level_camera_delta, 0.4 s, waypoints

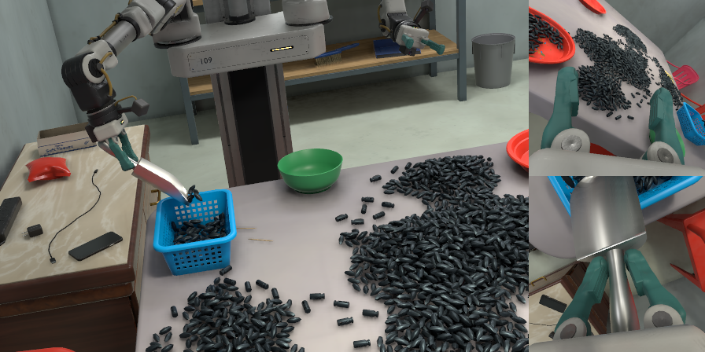R -341 522 1282, 25 97 -5, -9 -3 -100, 16. L 334 484 1699, 21 8 -97, -91 -36 -22, 72. Camera 717, -5 42 91, 99 13 0

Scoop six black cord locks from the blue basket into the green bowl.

R480511521503524474484 L500500500
